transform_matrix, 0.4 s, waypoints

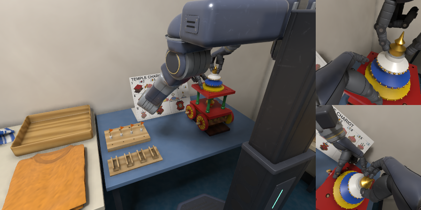R 413 -169 318, 0 0 -100, 100 4 0, 29, tips 15 24 125, 23 67 125, 6 67 125, -10 40 66, -22 39 60. L 454 -133 225, -43 -48 -76, -67 74 -8, 96, tips 17 10 122, 24 -104 125, 7 -106 126, -10 -40 66, -22 -39 60. Base. Camera -343 458 625, 82 -30 -49, -35 -94 -2
right matrix: -0.039 0.999 0.003 0.413 0.999 0.039 -0.002 -0.169 -0.002 0.003 -1.000 0.318; gripper: 0.029; thumb: 0.015 0.024 0.125; index: 0.023 0.067 0.125; middle: 0.006 0.067 0.125; ring: -0.010 0.040 0.066; little: -0.022 0.039 0.060
left matrix: -0.600 -0.673 -0.433 0.454 -0.478 0.736 -0.480 -0.133 0.641 -0.081 -0.763 0.225; gripper: 0.096; thumb: 0.017 0.010 0.122; index: 0.024 -0.104 0.125; middle: 0.007 -0.106 0.126; ring: -0.010 -0.040 0.066; little: -0.022 -0.039 0.060
base: 0.000 0.000 0.000

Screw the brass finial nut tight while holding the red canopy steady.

right matrix: -0.038 0.999 0.003 0.415 0.999 0.038 -0.001 -0.170 -0.001 0.003 -1.000 0.318; gripper: 0.010; thumb: 0.016 0.037 0.121; index: 0.023 0.059 0.124; middle: 0.006 0.059 0.123; ring: -0.010 0.041 0.064; little: -0.021 0.039 0.058
left matrix: -0.599 -0.668 -0.442 0.452 -0.488 0.742 -0.460 -0.134 0.635 -0.060 -0.770 0.218; thumb: 0.012 0.008 0.122; index: 0.024 -0.105 0.124; middle: 0.003 -0.102 0.127; ring: -0.010 -0.040 0.065
base: 0.000 -0.001 0.000
